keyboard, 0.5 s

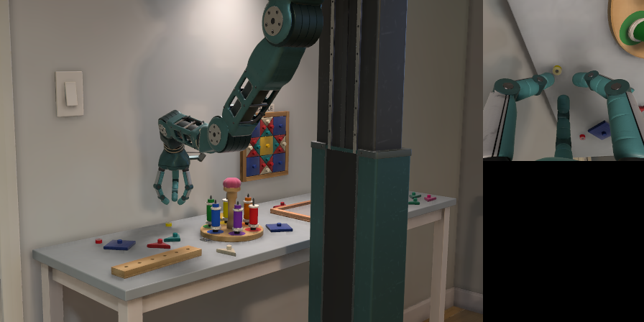R -198 394 1887, -2 100 4, 2 4 -100, 29, tips 0 -23 152, 20 11 152, -20 12 152. Base. Camera 481, 0 15 99, 100 -1 0

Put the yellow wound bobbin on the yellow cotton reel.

> a17 f36 w8 q11
